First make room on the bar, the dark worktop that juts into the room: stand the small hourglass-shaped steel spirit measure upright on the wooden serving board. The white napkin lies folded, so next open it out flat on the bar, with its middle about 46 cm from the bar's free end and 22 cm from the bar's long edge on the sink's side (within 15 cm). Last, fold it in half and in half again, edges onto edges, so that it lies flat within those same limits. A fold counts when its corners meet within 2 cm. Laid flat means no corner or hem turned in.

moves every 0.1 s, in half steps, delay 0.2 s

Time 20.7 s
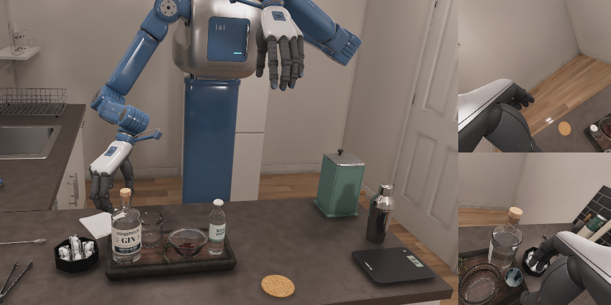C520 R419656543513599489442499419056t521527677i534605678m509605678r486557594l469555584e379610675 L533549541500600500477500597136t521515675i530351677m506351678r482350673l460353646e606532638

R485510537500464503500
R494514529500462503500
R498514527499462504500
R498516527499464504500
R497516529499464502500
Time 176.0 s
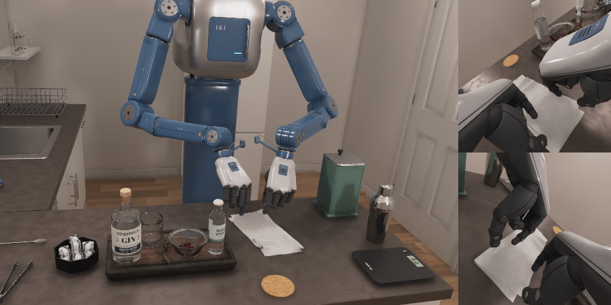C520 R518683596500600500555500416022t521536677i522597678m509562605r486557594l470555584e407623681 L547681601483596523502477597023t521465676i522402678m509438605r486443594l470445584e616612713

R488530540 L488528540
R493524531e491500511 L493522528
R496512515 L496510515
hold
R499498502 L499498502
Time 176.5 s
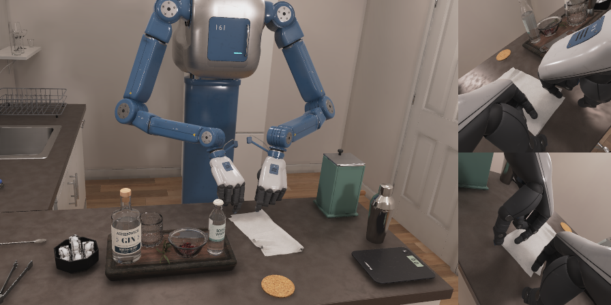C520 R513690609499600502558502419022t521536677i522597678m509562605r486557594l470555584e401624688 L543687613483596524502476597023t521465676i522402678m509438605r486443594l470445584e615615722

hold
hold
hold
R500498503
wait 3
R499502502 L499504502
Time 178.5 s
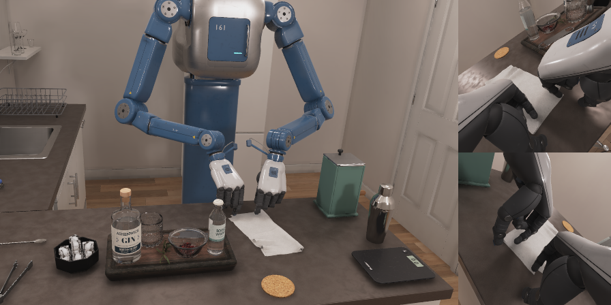C520 R513693609499600502558502419022t521536677i522596678m509562605r486557594l470555584e401624689 L542690614483596524503476597023t521465676i522402678m509438605r486443594l470445584e615615722

R499506504i499502501
hold
Ri499503501
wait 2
Ri499504501 L500500500
L500502500
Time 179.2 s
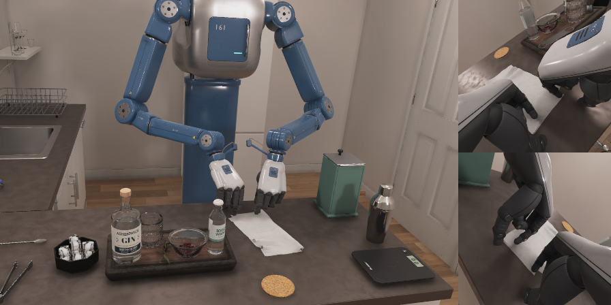C520 R513693609499600501558501419022t521535677i521595678m509561605r486557594l470555584e401624689 L542690614483596524503476597023t521465676i522402678m509438605r486443594l470445584e615615722

L499502502
Ri499505501
L502500504
L508502506
Ri499506501 L512502507
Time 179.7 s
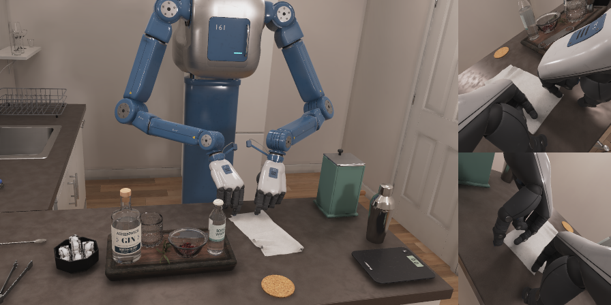C520 R513693609499600501558501419022t521535677i521596678m509561605r486557594l470555584e401624689 L542691614483596524503476597023t521465676i522403678m509438605r486443594l470445584e614615722

L514502509i499500500
L511500506
hold
Ri500506501
L500500503
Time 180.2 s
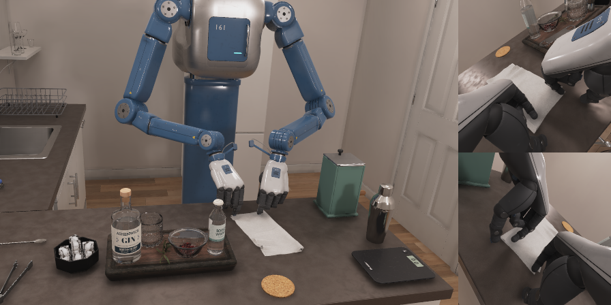C520 R513693609499600501558501419022t521535677i521596678m509561605r486557594l470555584e401624689 L545691615483596524503477597022t521465676i521403678m509438605r486443594l470445584e616615724

Ri499507501 Li499499500
L505500504
L509500505
Ri499507501 L512500507
L514500509
Ri499507501 L512500507
Ri499507501
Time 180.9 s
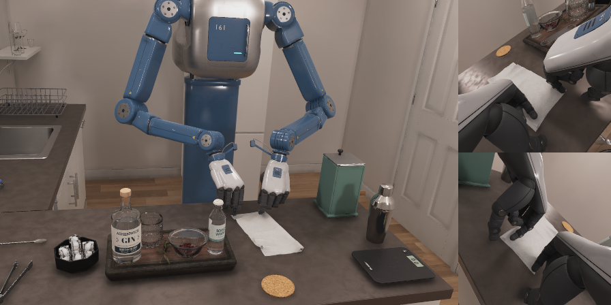C520 R513693609499600501558501419022t521535677i521596678m509561605r486557594l470555584e401624689 L547691615483596524503476597022t521464676i521403678m509438605r486443594l470445584e617614725

Li500499501
hold
hold
Ri499507502 L500502503
L503502505
L504500508i499498500
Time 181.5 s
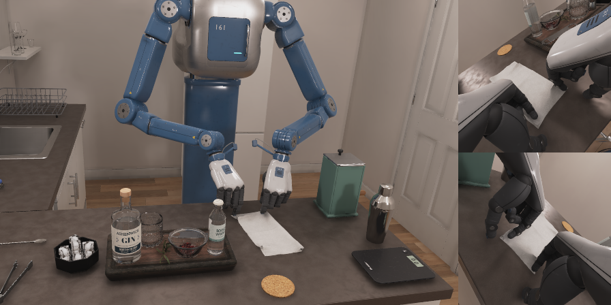C520 R513693609499600501558501419023t521535677i521597678m509562605r486557594l470555584e401624689 L548691616483596524503476597022t521464676i522404678m509438605r486443594l470445584e619614726

Ri499507501 L505502509
L505502507
hold
hold
hold
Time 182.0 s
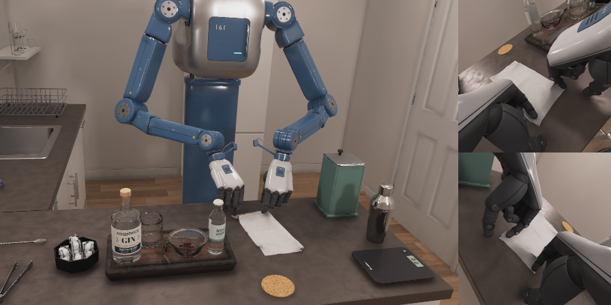C520 R513693609499600501558501419023t521535677i521598679m509561605r486557594l470555584e401624689 L550691617483596523503477597022t521464676i521403678m509438605r486443594l470445584e620613727

L500492503
Ri499506500 L500484503
L500480500
Ri498506500 L500480500i500501499
L499486502
Li500501500
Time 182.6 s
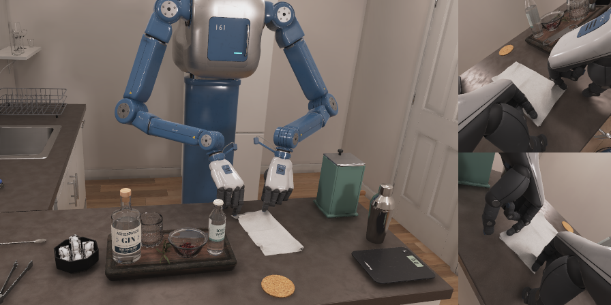C520 R513693609499600501558501419023t521535677i521598678m509562605r486557594l470555584e401624689 L550688618483596524502476597023t521464676i521402678m509438605r486443594l470445584e620613727

L497498500
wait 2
Ri499505502
hold
L500500500
hold
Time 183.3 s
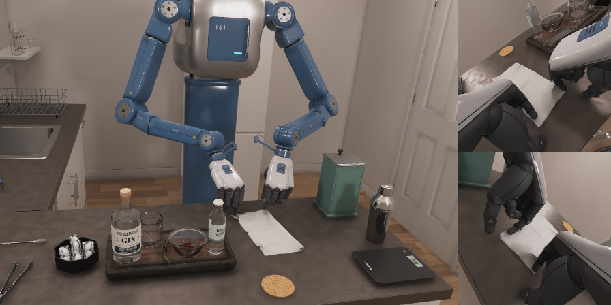C520 R513693609499600501558502419023t522535677i521598678m509562605r486557594l470555584e401624689 L550687618483596524503476597022t521464676i521403678m509438605r486443594l470445584e621613727

hold
hold
L502492507494502495500
Ri500505500 L507486514489502491500
L510492516489502491500
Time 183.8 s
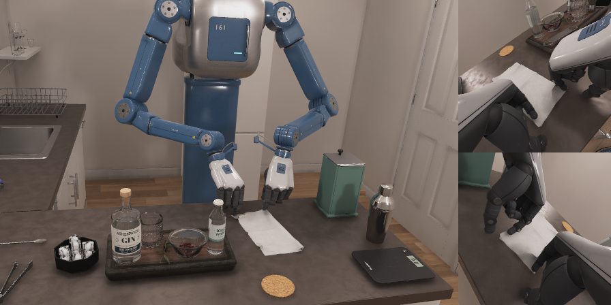C520 R513693609499600501558501419023t522535677i521597678m509561605r486557594l470555584e401624689 L550687618485596522503478597022t521464676i521403678m509438605r486443594l470445584e621612728

L509504515491502492500
L501514508
Ri499504501 L493516502
L490518497
L490516497498500499500
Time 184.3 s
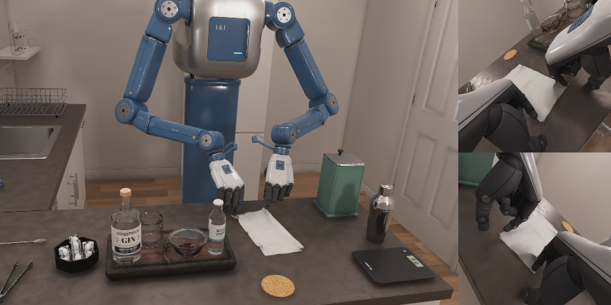C520 R513693609499600501558501419023t522535677i522598678m509562605r486557594l470555584e401624689 L552687620490598516503484599022t521464676i521403678m509438605r486443594l470445584e622613732

Ri499504501 L493508499
hold
hold
hold
L499502502
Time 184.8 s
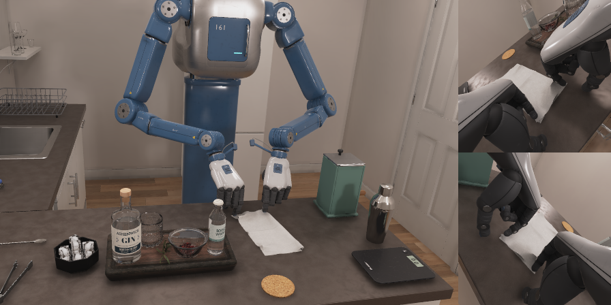C520 R513693609499600501558501419023t522535677i521597678m509561605r486557594l470555584e401624689 L550690619490598516503484599022t521464676i521403678m509438605r486443594l470445584e620614732

hold
L499504502
hold
L499502502
hold
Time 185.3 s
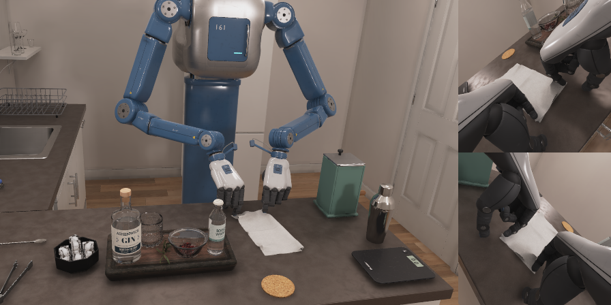C520 R513693609499600501558501419023t522535677i521597678m509561605r486557594l470555584e401624689 L550691619490598516503485599022t521464676i521403678m509438605r486443594l470445584e620614732

Ri499503501 Li500499500
hold
L499498502
R497498503 L499492502
R495488503 L499482502
R492476506 L499470502
R490464510i500498499 L499464502
R489462514i501497499 L499462502
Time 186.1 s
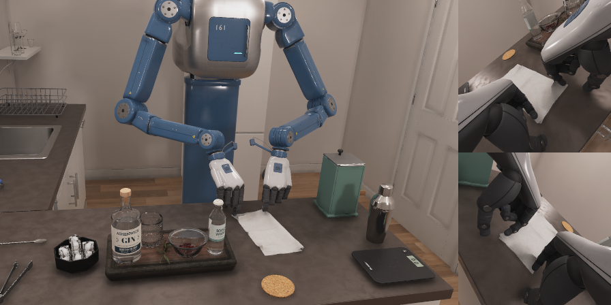C520 R513690609499600502558502419024t522535677i521600679m509561605r486557594l470555584e400624689 L550688619490598516503485599023t521464676i522403678m509438605r486443594l470445584e620614732

R489464514 L499464502
R492478509i500499500 L499478502
L499492502
hold
hold
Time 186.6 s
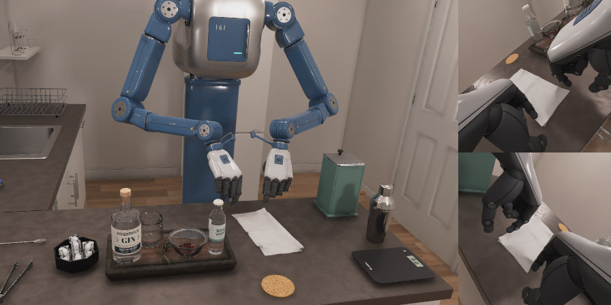C520 R511684612499600502558502419023t522535677i522598678m509561605r486557594l470555584e397623690 L550681619490598515503485599023t521464676i522403678m509438605r486443594l470445584e622613731

hold
R497498503
hold
R496498502
hold
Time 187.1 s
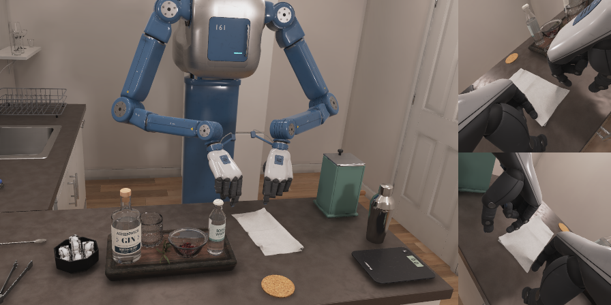C520 R511684612499600502558503419023t522535677i522598678m509561605r486557594l470555584e397623690 L550681619490598516503484599023t521464676i522403678m509438605r486443594l470445584e622613731

hold
hold
R503498500498500499500 L500496474501500498500
R507496495497500497500 L500492443501498496500
R510496488495502496500 L502488413501498493500
R511496483495502496500 L502490400502498491500
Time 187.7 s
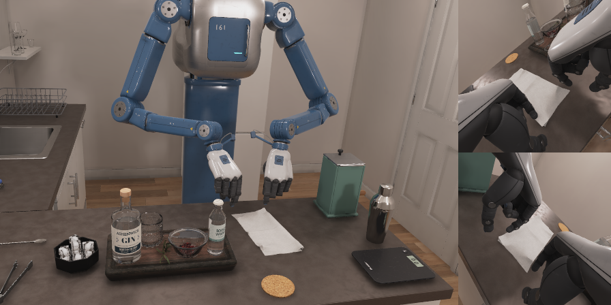C520 R511684611499600502558502419023t522535677i522598678m509561605r486557594l470555584e397623690 L551682617491598516503484599023t521464676i522403678m509438605r486443594l470445584e621613729

R513496485495502496500 L500490393502496491500e461494400
R514494486494502495500 L498490395499496492500
R517496486494502495500 L499492398498496493500
R518500484493502496500 L495496402499498494500
R520502482493502496500 L491502407498498496500
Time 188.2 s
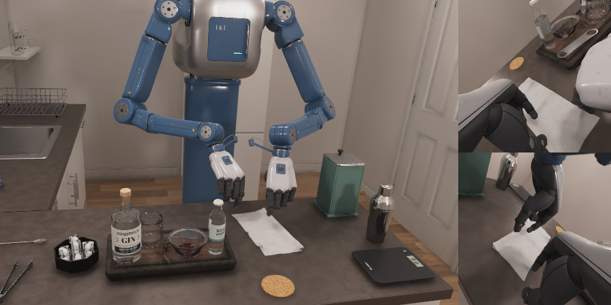C520 R515683606503600497557496418023t522535677i522598678m509561605r486557594l470555584e400624690 L552680588497598519499481598023t521464676i522403678m509438605r486443594l470445584e609612701

R522504479494500495500 L488506407497496497500
R523504478494500495500 L488510410
R522506479494502495500 L487510412496496499500
R521508481494502495500 L488512420
R520512482494502498500 L489516431496498499500
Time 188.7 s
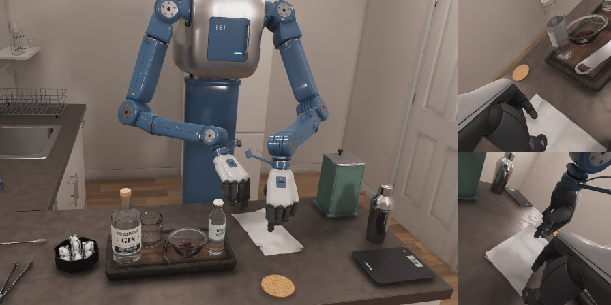C520 R520684601506600492556490418023t522535677i522598678m509561605r486557594l470555584e405625689 L550681565499598521496479598023t521464676i522403678m509438605r486443594l470445584e597607683

R516518487 L495524459497498497500e463478457
R509520492 L497530487e478490479
R504512498498500499500 L500522503
R502502504
hold
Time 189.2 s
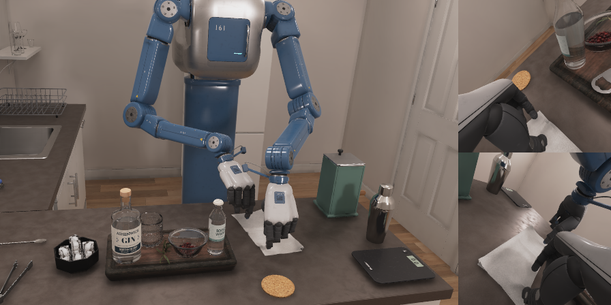C520 R525689596507599489555487417023t522535677i522598678m509561605r486557594l470555584e411626688 L547688550499598521495479598023t521464676i522403678m509438605r486443594l470445584e586601670

hold
hold
hold
R501498498 L502498501
hold
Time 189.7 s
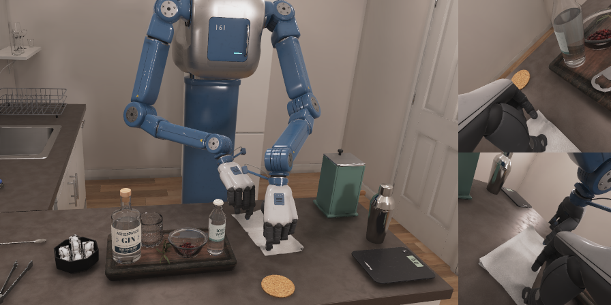C520 R525689596508599489555486417023t522535677i522598678m509561605r486557594l470555584e411626689 L547689550499598519494481598023t521464676i522403678m509438605r486443594l470445584e586602671

R502498501
hold
hold
hold
R500502503 L500502503
R500508503 L500508503
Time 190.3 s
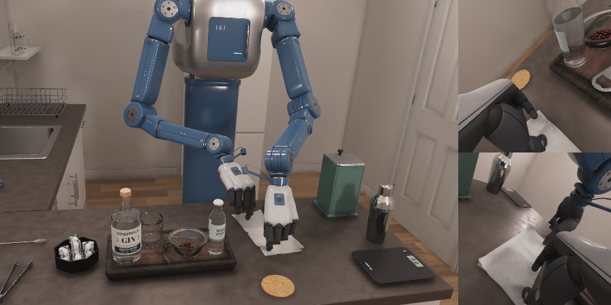C520 R525689595508599489555486417023t522535677i522598678m509561605r486557594l470555584e411626688 L548689550499598519494481598023t521464676i522403678m509438605r486443594l470445584e586602671

R500508503 L500508503
L500504503
R499500502 L500502503
hold
R499500502 L500500503
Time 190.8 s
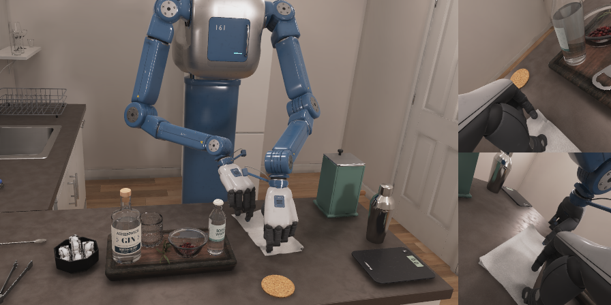C520 R525691595508599489555486417023t522535677i522598678m509561605r486557594l470555584e411627689 L548691550499598520494480598023t521464676i522403678m509438605r486443594l470445584e586602671

L500502503
R500500503
R499500504 L501502498
R496502507 L503502497i499499500
R496502507 L503500497
R496500507 L503500497
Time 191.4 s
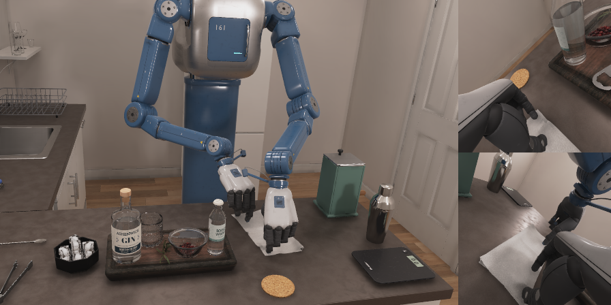C520 R525692596508599489555486417022t521536677i522598678m509561605r486557594l470555584e411627689 L548691549499598519494481598022t521464676i522404678m509438605r486443594l470445584e585602670

R496500507 L501500496i499497501
R498500506 L503500497
R499500504 L500500500i499496501
Rt499497500
Li499496501
